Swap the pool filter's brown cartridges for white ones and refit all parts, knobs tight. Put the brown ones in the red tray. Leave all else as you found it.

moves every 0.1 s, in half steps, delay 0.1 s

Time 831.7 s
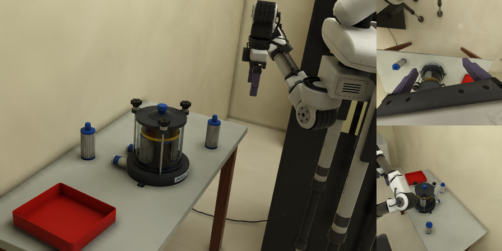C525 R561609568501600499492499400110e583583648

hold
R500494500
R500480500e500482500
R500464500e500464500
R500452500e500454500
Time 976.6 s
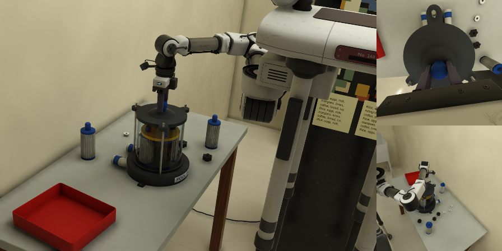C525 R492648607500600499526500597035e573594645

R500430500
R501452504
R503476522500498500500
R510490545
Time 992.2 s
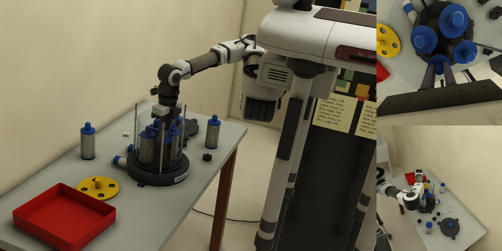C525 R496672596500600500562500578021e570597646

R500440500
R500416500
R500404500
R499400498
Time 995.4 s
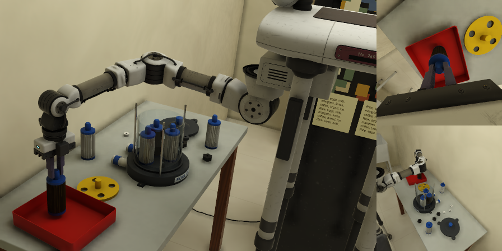C525 R418680527500600500562500578021e483608590

R501510502
hold
hold
R500500500
hold
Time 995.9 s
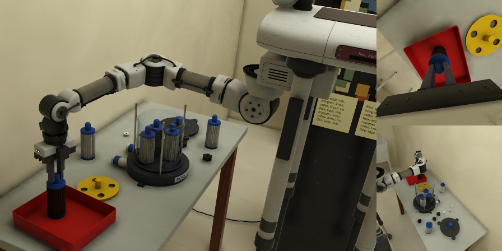C525 R418682527500600500562500578021e483608590

hold
hold
R500500500500500500517
hold
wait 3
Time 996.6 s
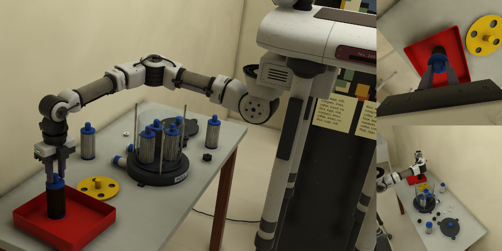C525 R418682527500600500562500578038e483608590

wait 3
R501490502
R501474502
R505444507500496500500
R513420515500490500500
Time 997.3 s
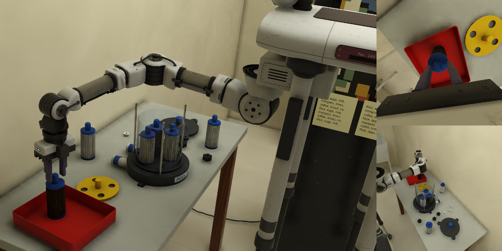C525 R418678528500600500562500579038e483605590

R528406536500476500500
R546406558502462499500
R561418582502448499500
R573436595502438499500
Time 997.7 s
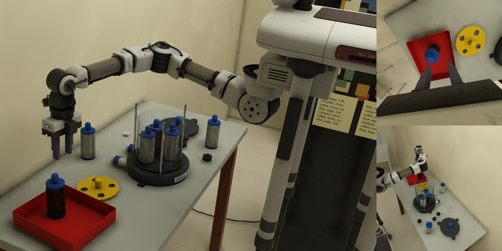C525 R425659537499600500544500590038e492595603

R578464602502432499500
R579486601500432497500
R579500603502432496500
R579504603503432498500
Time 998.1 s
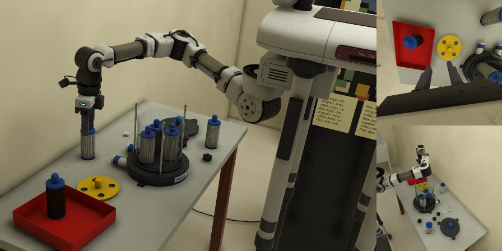C525 R441651557499600499498501600038e509593623

R578502602502432499500
R578502602500432497500e600526571
R578502602500434497500e604530563
R578504602502434499500
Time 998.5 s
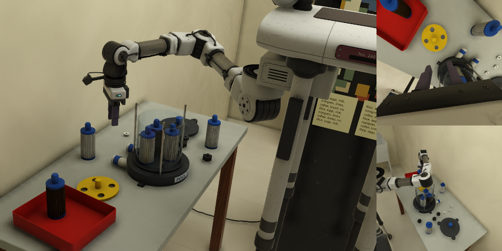C525 R457651579500600500451500587038e530597638

R578502602502432499500
R576500600502432499500
R577500600500432497500
R575504599500434497500
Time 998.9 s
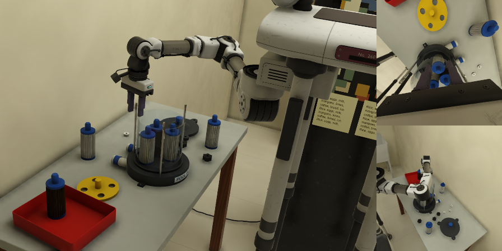C525 R473652600499600500416499554038e554603646

R566508586502442499500
R553516568502454499500
R534538544502470499500
R516562523502484499500
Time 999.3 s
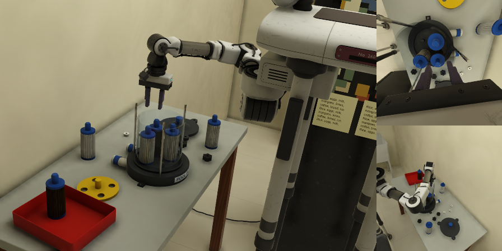C525 R486654617499600499402499519038e571609648

R506578508
R502578503
R500558500
R500534500500500500462
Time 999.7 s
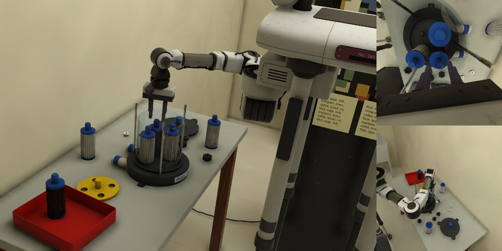C525 R487670618500600500401500515038e573617648

R500514500
hold
hold
hold
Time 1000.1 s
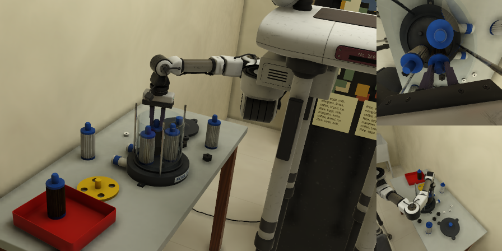C525 R487672618500600500401500514021e573618648

hold
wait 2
R499484498e498498501
R499464498e497490502
R500436500
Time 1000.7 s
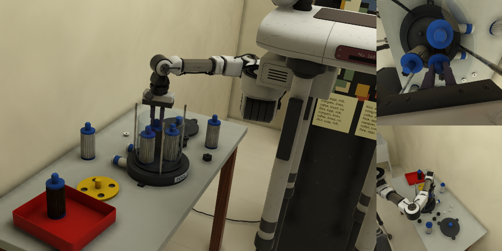C525 R487670618500600500401500514021e572617648

R500412500
R500400500
R500396500e500414490
R502396499e502410486
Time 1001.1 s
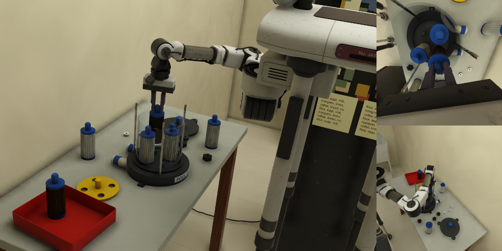C525 R487652618500600500401500514021e572604647

R500394497
R497400492
R492410486
R480436462
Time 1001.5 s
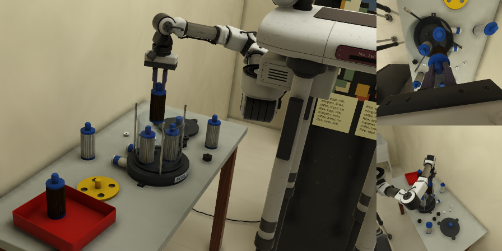C525 R487631618500600500401500515021e570591644

R469462436
R455484409
R447494391
R441500380e395480477
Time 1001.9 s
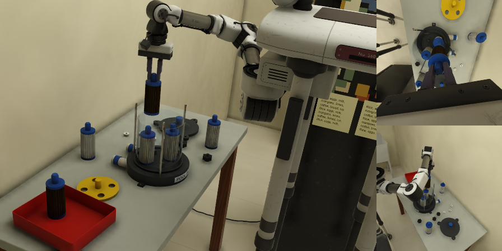C525 R480623603500600500401500515021e555584641

R441500380e392484469
R441502380
R441508380498500501500
R441530380
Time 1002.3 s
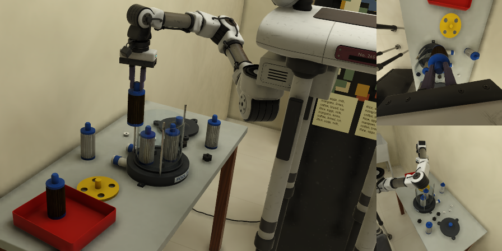C525 R467624578501600500401500514021e532580633

R441554383e391518447
R441580383e389536444
R440596381
R440604381
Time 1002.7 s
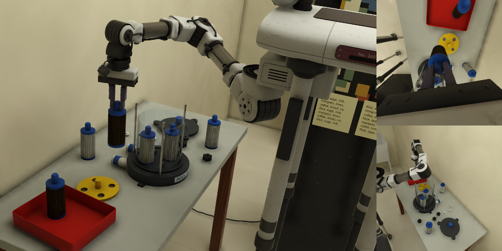C525 R455637552501600500401501515021e509585620

R440604381
R441604387497500502500
R444604395
R456604418
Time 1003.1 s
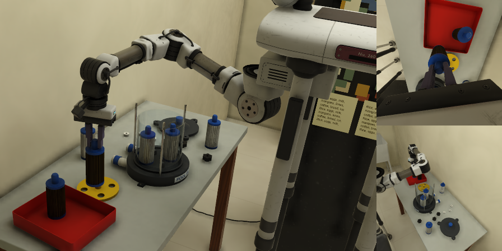C525 R443658528501600500401501515021e491595601

R469602443
R483586473
R493566490
R498542501
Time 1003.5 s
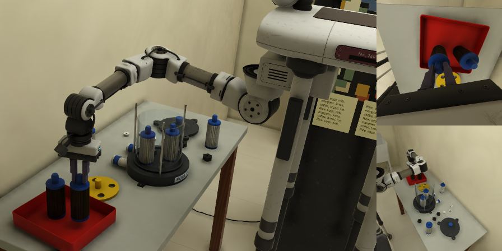C525 R438678517500600500401500515021e485605593

R500524503
R500510503
hold
hold
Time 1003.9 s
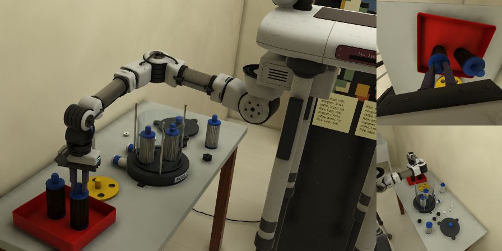C525 R438682517500600500401500515021e484606593

R500500500
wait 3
R498500501500500500517
hold
R500500500
hold
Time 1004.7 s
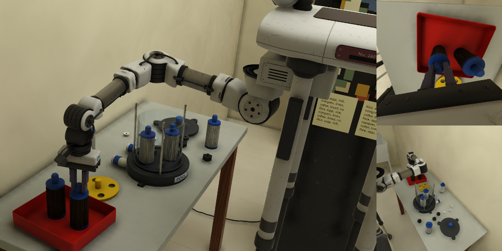C525 R438682517500600500401500515025e484606593

hold
hold
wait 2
R500490500
R500476503
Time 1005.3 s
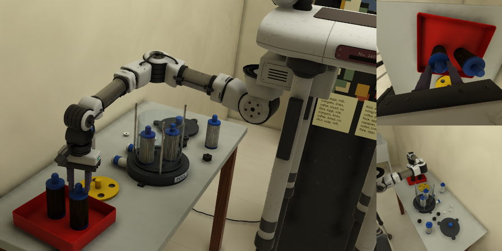C525 R438681517500600500401500515038e484606593

R498454511500506500500
R497442527500514500500
R493452552500530500500
R490472579500546500500
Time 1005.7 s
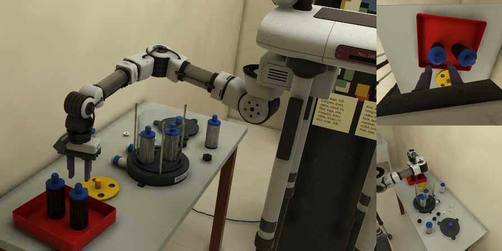C525 R437671523500600500403500525038e487600597

R487490603500560500500
R485498616500568500500
R484502622499572498500
R481502622499572498500
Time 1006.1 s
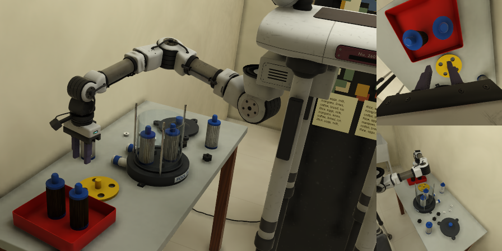C525 R434670546500600500425500567038e496598611

R481500622500572500500
R483500620500570500500
R484498622500570500500
R482500623500572500500
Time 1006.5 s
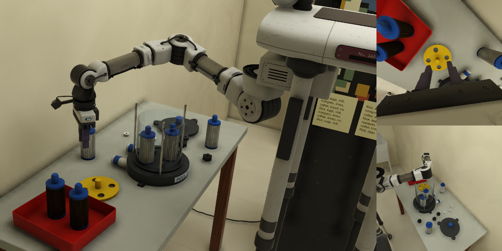C525 R430670571500600499469501595038e505597620

R482500623500572500500
R483500620500570500500
R483498620501570502500
R483500620501570502500
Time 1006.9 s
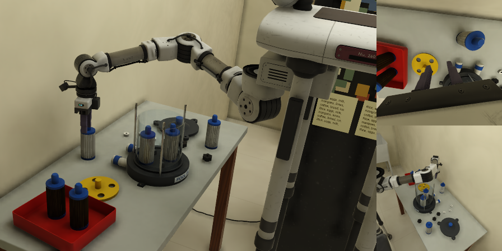C525 R427670597500600500520500598038e511597626

R484500612500566500500
R487500598500556500500
R490504569501540502500
R493510542501526502500
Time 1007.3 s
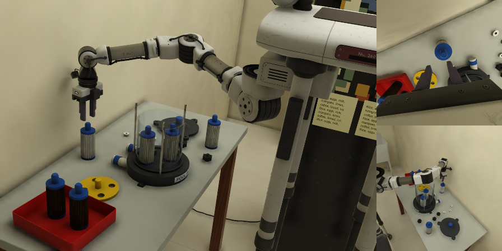C525 R424671617500600500558500582038e513598628

R497508520500512500500
hold
hold
hold
R499512498
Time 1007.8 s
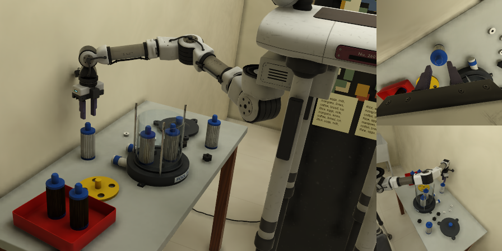C525 R423672619500600500562500579038e512599628

R499526498
R497546500
R498554501
R498548501
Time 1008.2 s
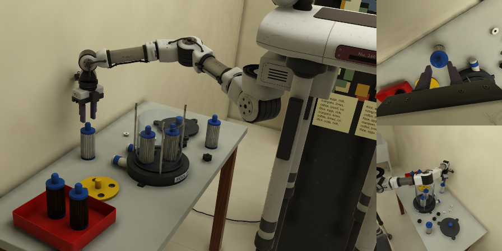C525 R423678619500600500562500579038e511603628

R498532501
R500514500
R500504500500500500500
R500500500500500500462
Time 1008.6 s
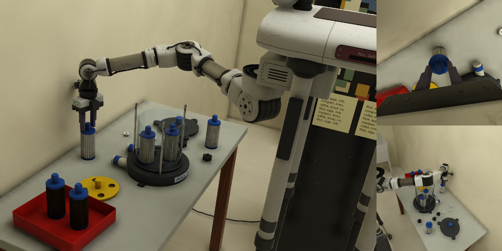C525 R423684619500600500562500579038e511605628

hold
hold
hold
hold
hold
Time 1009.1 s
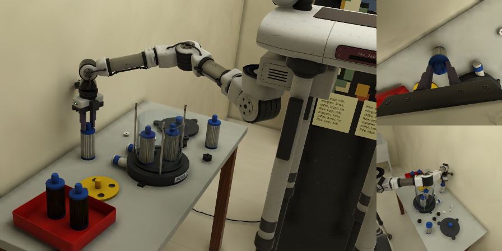C525 R423684619500600500562500579021e511605628

hold
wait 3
R500486500
R500468500
R502440499
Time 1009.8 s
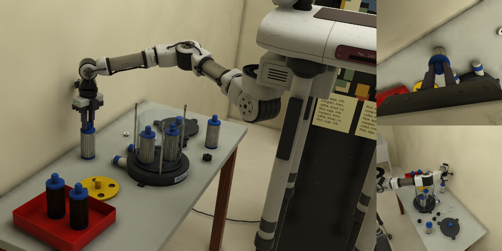C525 R423681619499600500562500579021e512603628

R502420499
R502406499
R502402499
R502402499
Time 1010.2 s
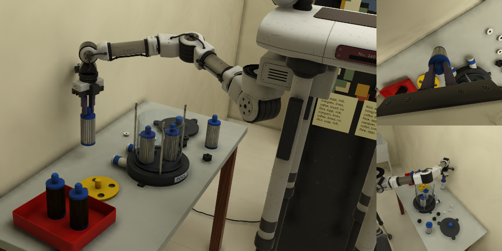C525 R423662619499600500562500579021e513594627

R502402499
R506402498
R517404493
R541404485e534468510
